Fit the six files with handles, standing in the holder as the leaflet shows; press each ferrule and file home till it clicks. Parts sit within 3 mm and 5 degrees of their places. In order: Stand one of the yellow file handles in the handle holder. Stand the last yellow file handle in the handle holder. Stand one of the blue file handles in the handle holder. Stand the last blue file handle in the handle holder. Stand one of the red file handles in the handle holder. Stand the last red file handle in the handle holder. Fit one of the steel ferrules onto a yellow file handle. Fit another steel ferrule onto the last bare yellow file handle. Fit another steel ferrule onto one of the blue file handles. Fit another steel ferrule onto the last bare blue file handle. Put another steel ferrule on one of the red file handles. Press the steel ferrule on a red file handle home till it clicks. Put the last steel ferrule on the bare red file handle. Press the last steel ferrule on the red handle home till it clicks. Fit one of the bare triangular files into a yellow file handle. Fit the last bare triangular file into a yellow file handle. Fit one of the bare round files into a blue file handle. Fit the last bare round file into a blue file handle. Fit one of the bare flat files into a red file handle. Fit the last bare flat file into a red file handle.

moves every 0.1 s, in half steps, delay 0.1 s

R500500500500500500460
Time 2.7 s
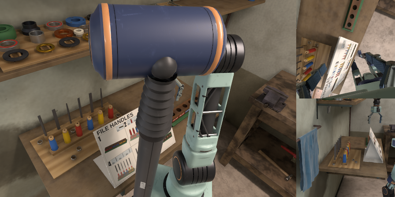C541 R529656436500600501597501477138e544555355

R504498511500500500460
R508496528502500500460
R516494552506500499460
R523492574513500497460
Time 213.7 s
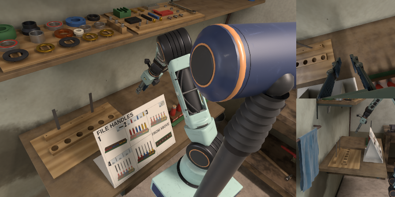C541 R503686481470590532572500569036e524569389

R404518453500498500500e464508469
R403518454e462512469
R403518454e458516468
R401516454e454518466
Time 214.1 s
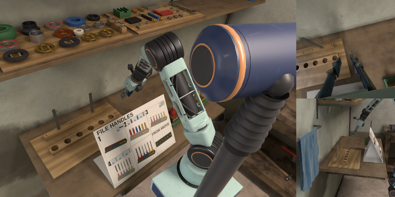C541 R482690471470590532572499569036e516571382

R403516456e453522468
R400518460e452528468
R398522470e446540472
R401524481e443548480
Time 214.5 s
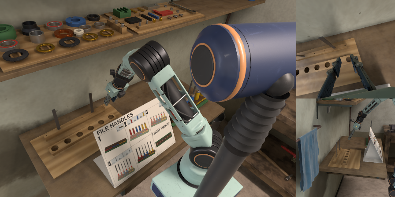C541 R460694461470590532572500569036e505576375

R422524500
R446524517
R472516516
R489506509
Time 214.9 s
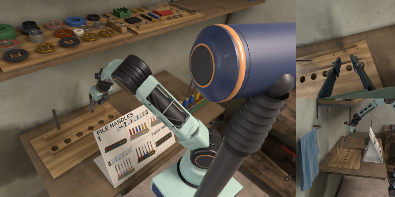C541 R442699460470590532572500569036e494587373

hold
hold
hold
hold
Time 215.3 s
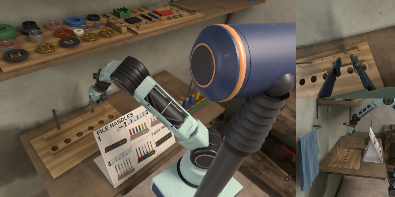C541 R441700461470590532572500570036e494588374

R489510513
R478522529
R474524529
R478518524500500500464
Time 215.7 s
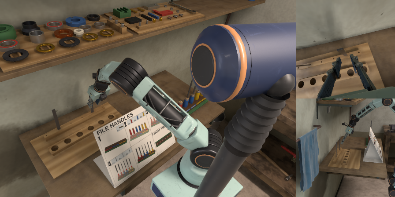C541 R438703464470590532572500570036e492591376

R488510513
R496504505
hold
hold
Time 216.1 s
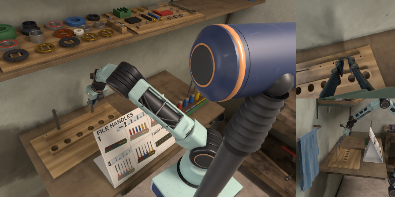C541 R435705468470590531572500570016e490596379

hold
R500478500
R502456501
R508438501
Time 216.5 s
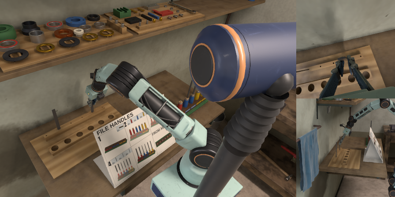C541 R435704468470590531572500570015e490595378

R519434500e517468480
R546440502e528458484
R575454503e542448492
R593466504e552444500
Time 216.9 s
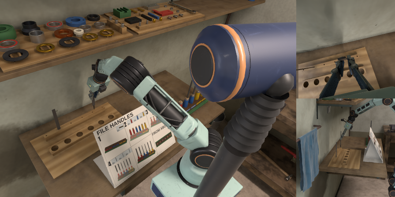C541 R440690468470590532572500570015e495587375

R602474503e555448505
R604482504e554454507
R601484507e552460508
R600482509e552464508
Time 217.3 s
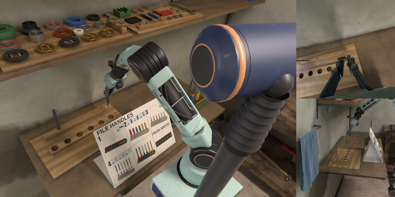C541 R462684469469590532572500570015e507575376

R600480509e552466508
R600480509e552470508
R598478508e551474506
R598476510e549478505
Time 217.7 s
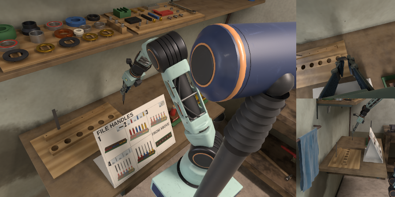C541 R485680471469590532572500570015e520567378

R599474513e547480504
R601474513e545482504
R601474513500502500500e542486505
R601472513
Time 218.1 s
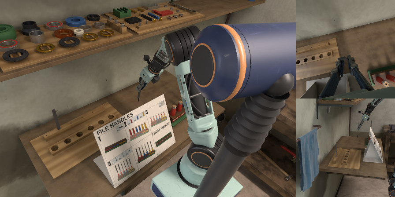C541 R507674474470590532572500570015e531562378

R598472515
R600474515
R598476515
R598478515
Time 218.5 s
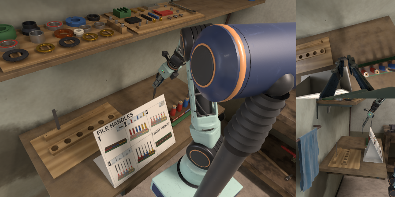C541 R529668477469590532572500569015e540560380

R598480515
R602486516e512508533
R602496516
R593512513500502500500
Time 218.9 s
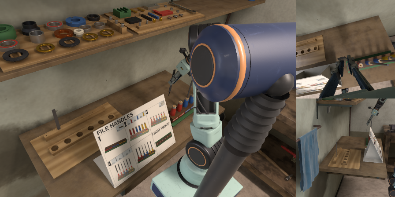C541 R552664480470590532572500569015e545560385

R579528510
R553540506
R526544504
R510530501
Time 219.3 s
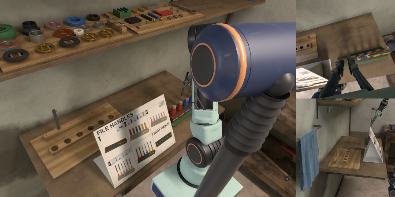C541 R569669483469590532573500569015e548564396

R501514498
hold
R500500500
hold
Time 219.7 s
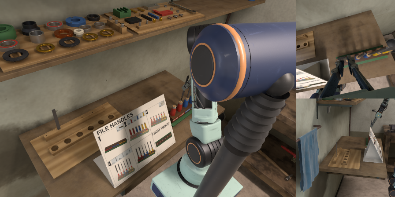C541 R570674483470590532573500569015e548565398

hold
hold
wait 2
R500506500
R500512500
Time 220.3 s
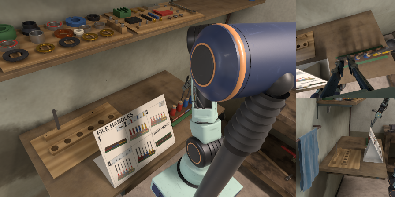C541 R570674483470590532573500569015e548566398

R500516500
R500516500
R500520500
R500524500
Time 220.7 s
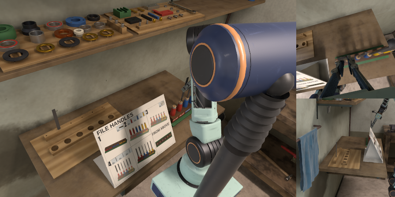C541 R570677483470590532573500569015e548567400

R500528500e495514517
R500528500
R500524500
R501520498
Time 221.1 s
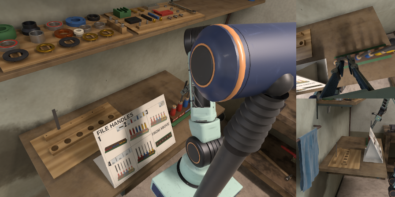C541 R570683483470590532573500568015e548569403

R498516499
R500514500
R500516500
R498520499
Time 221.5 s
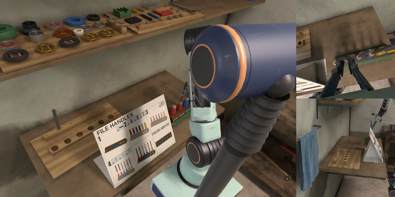C541 R570685483470589533573500568015e548570405

hold
hold
R500512500
R500502500
R501494498
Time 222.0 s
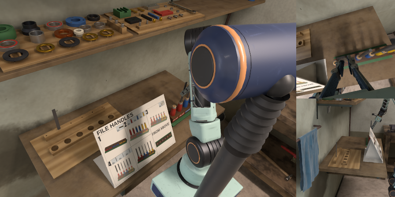C541 R570685483469589533573500568015e548570405

R501488498
R500486500
R500492500
hold
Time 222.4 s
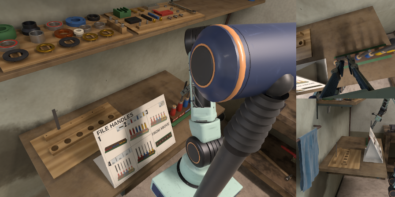C541 R570683483470590532573500568015e548569403

hold
hold
R500504500
R500510500
hold
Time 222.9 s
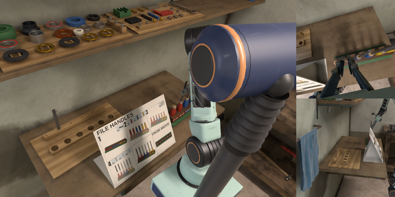C541 R570684483470590532573500569015e548569403

R501504498500500500521
hold
hold
hold
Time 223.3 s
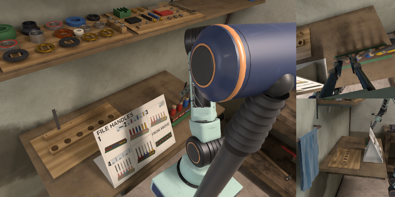C541 R570685483470590532573500569034e548570404

R499498504
R488488517
R476478530
R454468540e473504498
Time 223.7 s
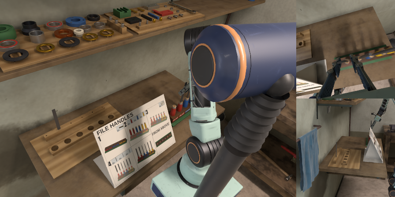C541 R568683485470590532573500569036e548570404

R430464541e465502491
R409474521e461494477
R399486495500500500500
R399498474
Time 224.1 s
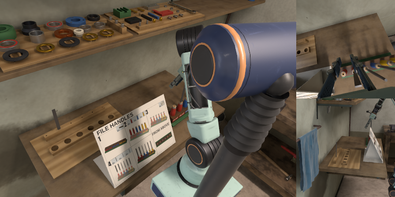C541 R552677491470590532573500569036e541570402

R400506466500500500500
R402510458498500499500
R403512454e472490455
R406514453498498499500e472492457
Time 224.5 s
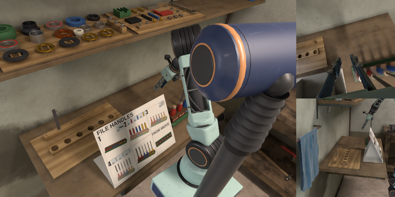C541 R529678483471590531573500568036e535566391

R403516450e474494458
R407516449499500497500
R407516449
R405516449
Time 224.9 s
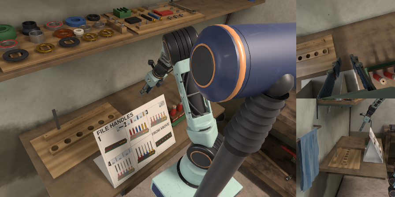C541 R508682472472591531573499569036e528564382

R406516447498498499500
R408514447e463508465
R406514447
R408516447498500499500
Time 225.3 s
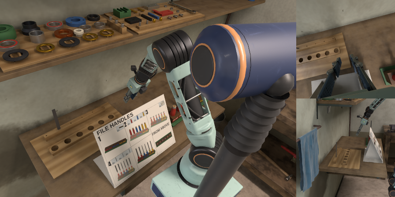C541 R487685460472591530572500569036e522565374

R410514448
R410514448498498499500
R408512446e453524456
R406512445498500499500
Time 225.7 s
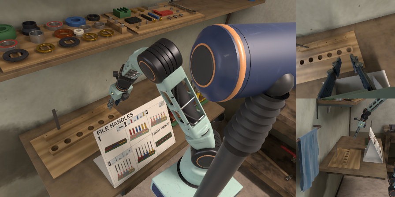C541 R467688448473592528572500569036e513568366

R406510447
R406510447
R409510450500500500500
R403510448e455546456
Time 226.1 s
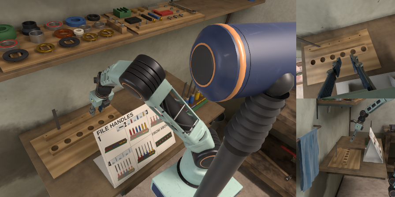C541 R446691436473592528572500569036e502575355

R402510452500498500500e455550458
R403512456500498500500
R403516463
R401520475
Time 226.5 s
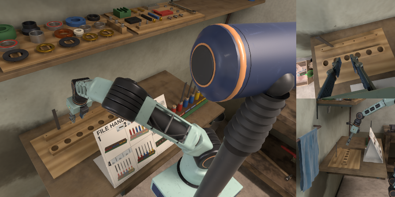C541 R424693425474593527572499570036e492586346

R401524487
R423526505
R448524517499500502500
R472516516
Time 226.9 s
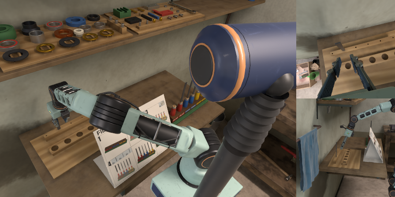C541 R405699423475593527572499570036e483600347

R488506511
hold
R499498502
hold
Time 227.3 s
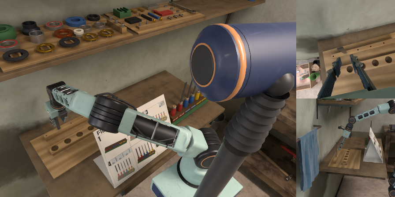C541 R403700425474593527572500570036e481604350

hold
R489512513e491522510
R478522524
R473526525
R479518521500500500464
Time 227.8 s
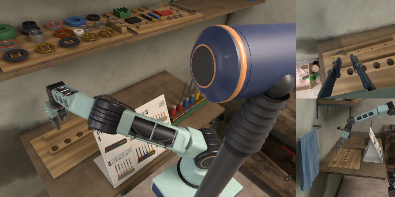C541 R400703428474593527572500570036e479609352

R488510513
R494504506
hold
hold
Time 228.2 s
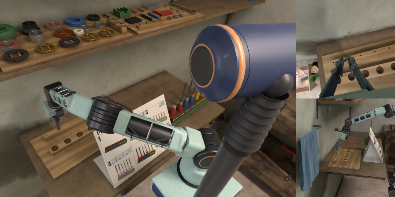C541 R397705431474593527572500570016e477613356

R500476500
R502454501
R510438501
R524436503
